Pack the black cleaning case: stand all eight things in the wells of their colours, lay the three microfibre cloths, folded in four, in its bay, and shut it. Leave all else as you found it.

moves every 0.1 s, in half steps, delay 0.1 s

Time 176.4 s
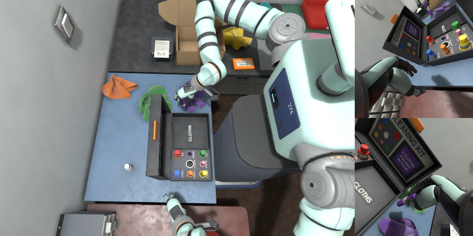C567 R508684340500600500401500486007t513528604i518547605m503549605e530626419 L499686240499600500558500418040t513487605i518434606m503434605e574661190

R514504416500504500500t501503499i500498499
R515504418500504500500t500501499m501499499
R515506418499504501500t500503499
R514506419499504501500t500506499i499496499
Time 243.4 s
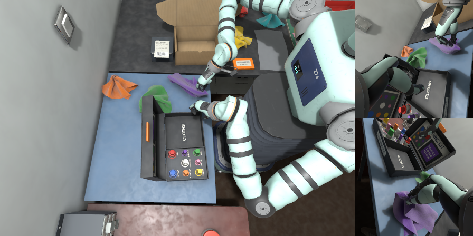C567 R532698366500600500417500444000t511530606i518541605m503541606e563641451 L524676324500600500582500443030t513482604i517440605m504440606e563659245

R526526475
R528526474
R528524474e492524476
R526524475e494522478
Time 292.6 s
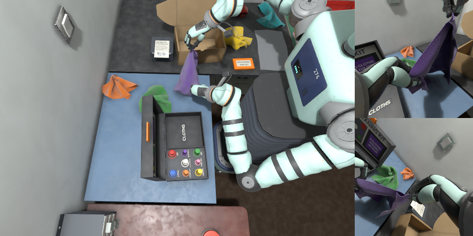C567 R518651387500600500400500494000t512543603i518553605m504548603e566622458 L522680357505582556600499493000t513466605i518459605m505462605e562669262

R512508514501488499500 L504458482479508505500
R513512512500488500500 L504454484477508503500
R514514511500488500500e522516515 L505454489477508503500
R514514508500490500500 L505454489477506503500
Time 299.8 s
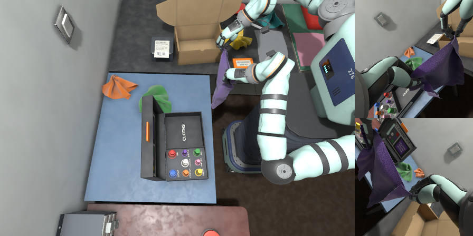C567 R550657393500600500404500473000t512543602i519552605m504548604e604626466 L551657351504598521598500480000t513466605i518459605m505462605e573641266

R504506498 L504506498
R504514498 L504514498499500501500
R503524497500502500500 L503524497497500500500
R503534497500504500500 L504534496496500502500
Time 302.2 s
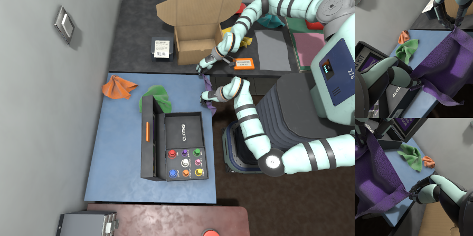C567 R534702392501600500402501482000t512543602i518552605m504548604e602655456 L534702350501600500599499483000t513466605i518459605m505462605e578658273

R472514498 L472514498
R473514499 L473514499
R473512499 L474512498
R479510499 L477510498
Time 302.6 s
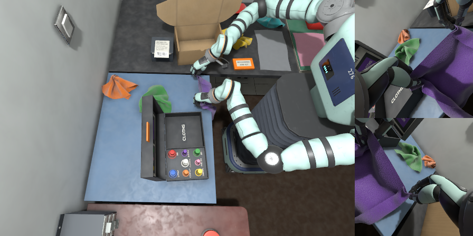C567 R528704392501600500402501482000t512543602i518552605m504548604e599656452 L528704350501600500598499483000t513466605i518459605m505462605e578657276

R487506499 L486506497
R493504499 L493504499
hold
hold
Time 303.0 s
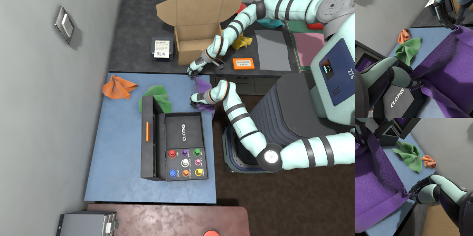C567 R524706392500600500402500482000t512543602i518552605m504548604e597657450 L523706350500600500599500483000t513466605i518459605m505462605e577657277

R501502499
hold
hold
hold
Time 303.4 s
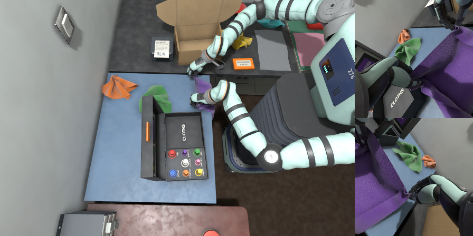C567 R523706392500600500402500482000t512543602i518552605m504548604e597657450 L524706350500600500598500483000t513466605i518459605m505462605e577657277

hold
hold
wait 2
R499500499 L499502499
R494502500 L496502499
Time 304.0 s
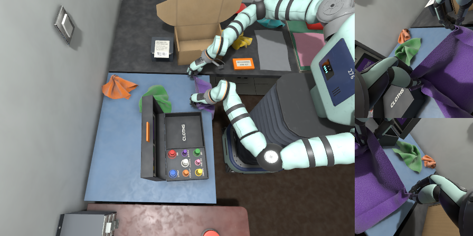C567 R523706392500600500402500482000t512543602i518552605m504548604e597657450 L523706350500600500599500483000t513466605i518459605m505462605e577657277

R490504499 L490504499
R484504499 L484504499
R479504499 L480506498
R476506499 L476506499
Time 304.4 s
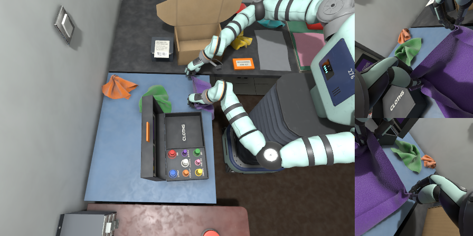C567 R520707392500600500402500482000t512543602i518552605m504548604e596657449 L520707350500600500598500483000t513466605i518459605m505462605e577657279

R475506501 L473506499
R475506501 L473506499
R476506499 L474506498
R475508501 L476506499
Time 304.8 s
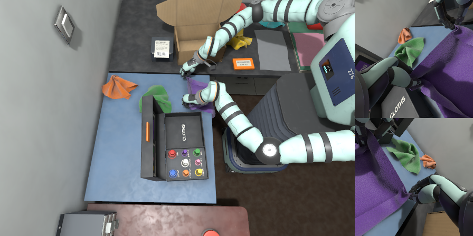C567 R514708392500600500402500482000t512543602i518552605m504548604e593657446 L514708350501600500598499483000t513466605i518459605m505462605e576655282

R475506501 L475506501
R475506501 L473506499
R476506499 L476506499
R474506498 L476506499
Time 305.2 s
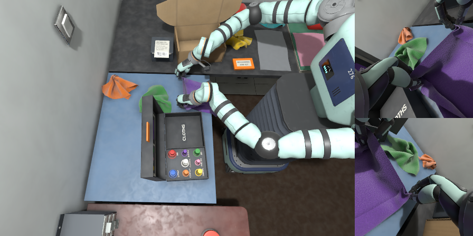C567 R508710392501600500402501482000t512543602i518552605m504548604e590657442 L508710350501600500598499483000t513466605i518459605m505462605e576654287

R475506501 L476506499
R475506501 L474506498
R475506501 L476506499
R476506499 L476506499
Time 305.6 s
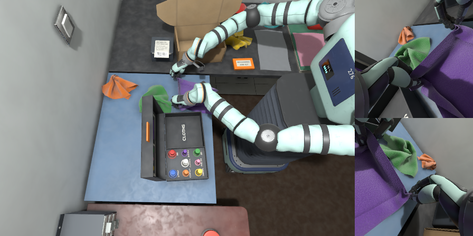C567 R501711392500600500402500482000t512543602i518552605m504548604e587657437 L502711350501600500598499483000t513466605i518459605m505462605e575652292

R479504499 L479506499
R483504498 L483504500
R489504500 L490502499
R494502500 L496500496
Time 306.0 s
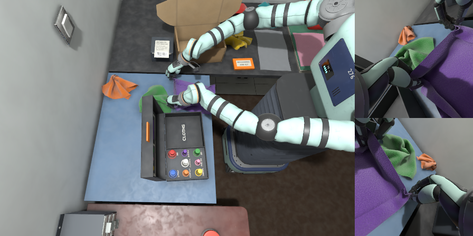C567 R497712392501600500402500482000t512543602i518552605m504548604e584656432 L497712351501600500598499483000t513466605i518459605m505462605e576650301

hold
L503500497
hold
hold
hold
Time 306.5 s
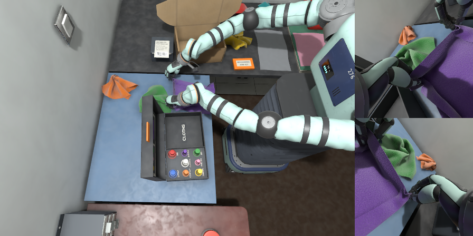C567 R496712392500600500402500482000t512543602i518552605m504548604e583656432 L496712351500600500599500483000t513466605i518459605m505462605e576649303

hold
hold
R503498497 L504498496
hold
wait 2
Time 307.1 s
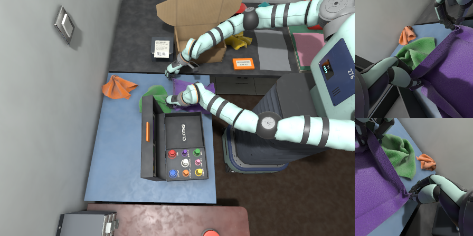C567 R496712392500600500402500482000t512543602i518552605m504548604e583656432 L496712351500600500598500483000t513466605i518459605m505462605e576649302

Rt502507497i499494498m500501500
Rt501491501i499502500m500508501
Rt501475503i499512501m500513502
Rt502470502i499515500m500517501
Rt501473501i500514501m500514501
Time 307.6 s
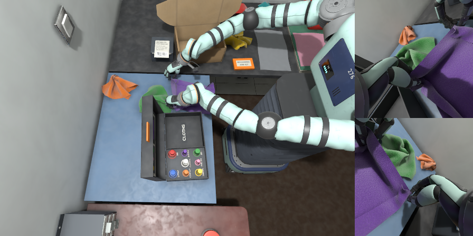C567 R496712392500600500402500482014t512531604i518558605m503557605e583656432 L496712350500600500598500483000t513466605i518459605m505462605e576649302

Rt500485499i500507500
hold
Rm500501500
Rt500499500
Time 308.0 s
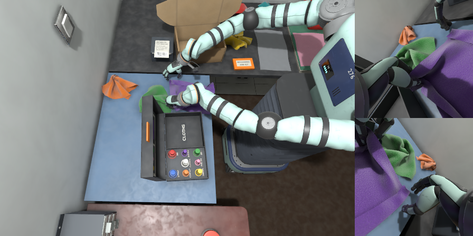C567 R496712392500600500402500482044t513511604i518568605m503568605e583656432 L496712350500600500598500483000t513466605i518459605m505462605e576649302

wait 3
R503498500
R503496500
R503494497
R503492497
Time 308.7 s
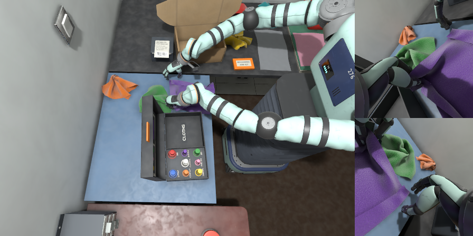C567 R496711393500600500402500482045t513510604i518568605m503568605e583656432 L496712350500600500598500483000t513466605i518459605m505462605e576649302

R504488498
R504482498
R506480500
R506478500
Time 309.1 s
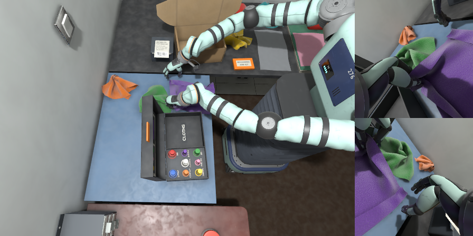C567 R496708392500600500402500482045t513510604i518568605m503568605e583655433 L496712350500600500598500483000t513466605i518459605m505462605e576649302

R506478500
R506480497
R504484498
R504490498
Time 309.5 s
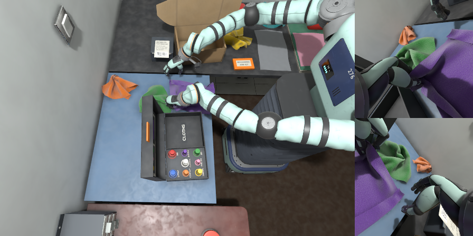C567 R497703393500600500402500482045t513510604i518568605m503568605e583653435 L496712350500600500598500483000t513466605i518459605m505462605e576649302

R503494500
R503498500
hold
hold
hold
